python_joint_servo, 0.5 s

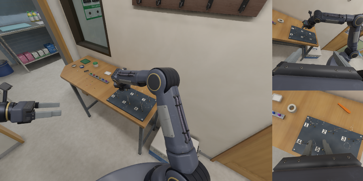R joints -19 53 -1 70 -48 51 66, 662 -95 981, 42 -18 -89, -39 -92 0, 34. L joints 26 5 0 100 43 85 96, 405 231 1181, 20 -87 -45, -80 -41 44, 110. Torso joints 541. Camera 52 -20 1558, 69 -19 -70, -26 -97 0
right.servo_j([-0.324, 0.927, -0.009, 1.218, -0.841, 0.882, 1.154])
right.gripper.move(0.034)
left.servo_j([0.448, 0.086, -0.001, 1.748, 0.758, 1.487, 1.676])
left.gripper.move(0.110)
torso.move(0.541)

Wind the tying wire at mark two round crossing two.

right.servo_j([-0.327, 0.913, -0.001, 1.199, -0.826, 0.914, 1.130])
right.gripper.move(0.040)
